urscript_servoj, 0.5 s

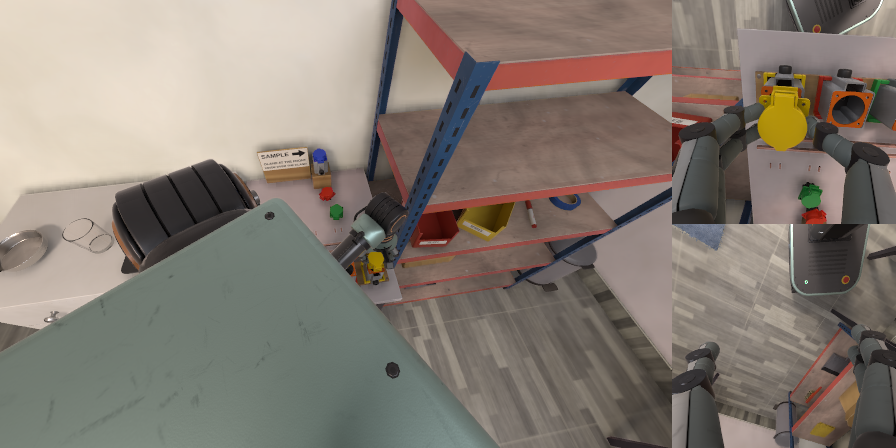R joints -46 9 138 6 -91 -83, 182 -256 99, 1 0 -100, 0 100 0, 126, tips 0 -75 146, 12 74 147, -12 74 147. L joints -6 -3 117 -2 -109 -31, 379 222 125, 3 -2 -100, -87 50 -4, 37, tips 0 27 145, 12 -27 147, -12 -27 147. Torso joints 927. Base. Head 51 57. Camera 95 54 795, 34 42 -84, 78 -63 0
servoj([-0.7945, 0.1605, 2.4026, 0.1095, -1.5960, -1.4525]) # right
rq_move(0) # right
set_thumb([0.000, -0.075, 0.146]) # right
set_index([0.012, 0.074, 0.147]) # right
set_middle([-0.012, 0.074, 0.147]) # right
servoj([-0.1081, -0.0580, 2.0419, -0.0427, -1.9015, -0.5410]) # left
rq_move(181) # left
set_thumb([0.000, 0.027, 0.145]) # left
set_index([0.012, -0.027, 0.147]) # left
set_middle([-0.012, -0.027, 0.147]) # left
set_torso([0.927])
set_base([0.000, 0.000, 0.0000])
set_head([0.8942, 1.0002])

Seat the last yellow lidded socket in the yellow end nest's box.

servoj([-0.1051, -0.0631, 2.0048, -0.0477, -1.8679, -0.5329]) # left
rq_move(210) # left
set_thumb([0.000, 0.018, 0.143]) # left
set_index([0.012, -0.017, 0.144]) # left
set_middle([-0.012, -0.018, 0.144]) # left
set_base([0.000, 0.000, 0.0001])
set_head([0.8924, 1.0002])
